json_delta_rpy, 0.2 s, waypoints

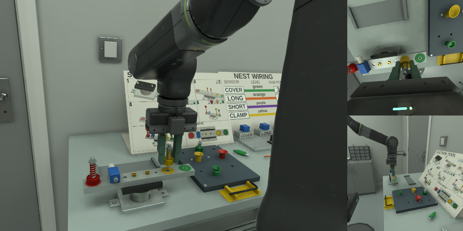R 483 -1 103, -1 0 -100, -5 -100 0, 25. Base. Camera 18 194 364, 88 -38 -29, -37 -92 7

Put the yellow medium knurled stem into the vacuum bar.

{"arm": {"position": {"x": 0.7, "y": 0.1, "z": -11.5}, "grip": 0.00}, "base": {"forward": 0.1, "left": -0.1, "turn_left": 0.0}}
